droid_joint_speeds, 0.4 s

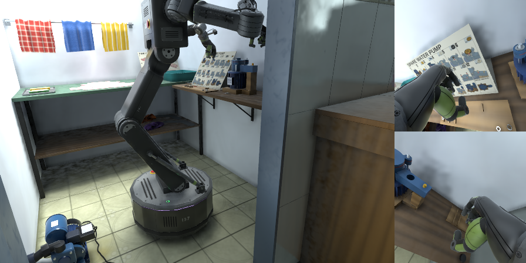R joints 62 50 -53 123 52 -90 52, 473 -183 1036, 0 0 -100, 99 14 0, 23, tips 17 21 106, 17 73 107, 6 44 74, -10 40 66, -21 39 60. L joints 66 66 -72 131 43 -96 92, 424 291 978, 0 1 -100, -85 -52 0, 14, tips 17 -26 107, 17 -68 108, 6 -43 74, -10 -40 66, -21 -39 60. Torso joints 456. Base. Camera -329 -1296 1027, 35 88 -32, 93 -38 -3

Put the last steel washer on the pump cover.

[0.00, 0.00, 0.00, -0.01, 0.00, 0.00, 0.00, 0.75, 0.000, 0.000, 0.000, 0.000, 0.000, 0.000, 0.000, 0.000, 0.000, 0.000, 0.000, 0.000, 0.000, 0.000, 0.000, -0.37, 0.75, -0.01, -0.17, -0.09, 0.69, 0.02, 0.85, 0.000, 0.000, 0.000, 0.000, 0.000, 0.000, 0.000, 0.000, 0.000, 0.000, 0.000, 0.000, 0.000, 0.000, 0.000, 0.000, 0.000, 0.000, 0.000]
